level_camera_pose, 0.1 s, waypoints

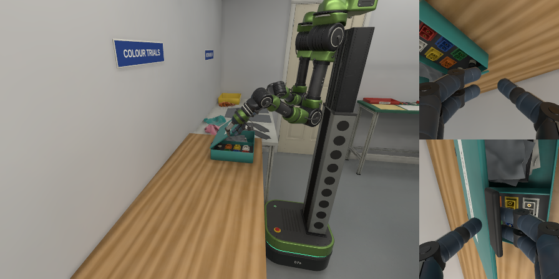R 241 377 1339, -50 86 10, 84 51 -18, 17, tips 0 -17 146, 12 17 147, -12 17 147. L 113 393 1033, -29 85 44, -84 0 -54, 19, tips 0 19 146, 12 -18 147, -12 -18 147. Base. Camera 1494, 0 38 92, 100 0 0
R560594585450586510584551482017t500500500i500500500m500500500 L528598508471585544416500446019t500500500i500500500m500500500 B500500500

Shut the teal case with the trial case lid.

R561595584450586510584551482015i500498500m500498500 Lt500501500i500500499m500500499 B500499500
